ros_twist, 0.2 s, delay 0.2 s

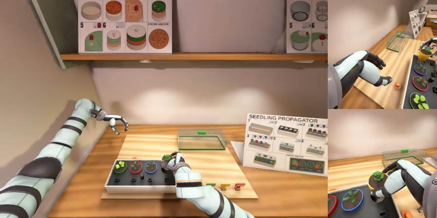R 440 -18 135, 41 57 -71, 82 -58 1, 35, tips 13 6 105, 13 70 106, 5 38 52. L 566 227 200, -48 -45 -76, -76 64 10, 32, tips 12 -17 104, 18 -61 105, 4 -62 105. Base. Camera 122 2 596, 86 0 -51, 0 -100 0

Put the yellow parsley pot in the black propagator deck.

right_twist: {linear: {x: 0.000, y: -0.002, z: 0.000}, angular: {x: 0.00, y: 0.00, z: 0.00}}
right_gripper: {position: 0.020}
right_thumb: {thumb_x: 0.000, thumb_y: 0.000, thumb_z: 0.000}
right_index: {index_x: 0.000, index_y: 0.000, index_z: 0.000}
right_middle: {middle_x: 0.000, middle_y: 0.000, middle_z: 0.000}
left_twist: {linear: {x: 0.001, y: -0.002, z: 0.000}, angular: {x: 0.00, y: 0.00, z: 0.00}}
left_gripper: {position: 0.032}
left_thumb: {thumb_x: 0.000, thumb_y: 0.000, thumb_z: 0.000}
left_index: {index_x: 0.000, index_y: 0.000, index_z: 0.000}
left_middle: {middle_x: 0.000, middle_y: 0.000, middle_z: 0.000}
cmd_vel: {linear: {x: 0.000, y: 0.000}, angular: {z: 0.00}}
